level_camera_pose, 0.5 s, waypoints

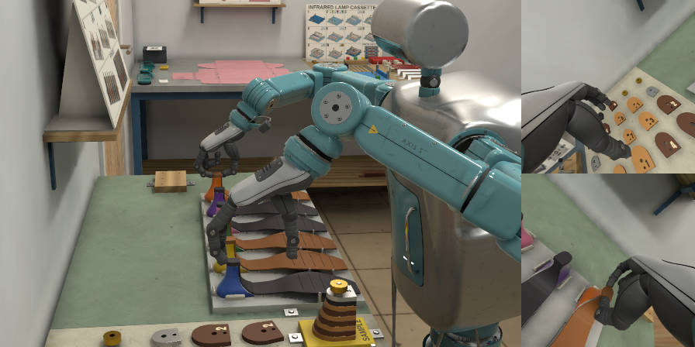R -96 534 1531, 0 100 0, -99 0 -11, 10, tips 18 29 107, 20 63 108, 7 45 62. L 1 395 836, 0 100 0, 99 0 12, 80, tips 15 1 125, 24 -94 125, 7 -94 125. Base. Camera 602, 1 32 95, 100 -2 0
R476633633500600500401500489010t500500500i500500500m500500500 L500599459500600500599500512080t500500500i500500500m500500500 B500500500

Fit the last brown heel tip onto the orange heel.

R476634633500600500401500489000t502519491i501481489 L500599459501600500599499512080
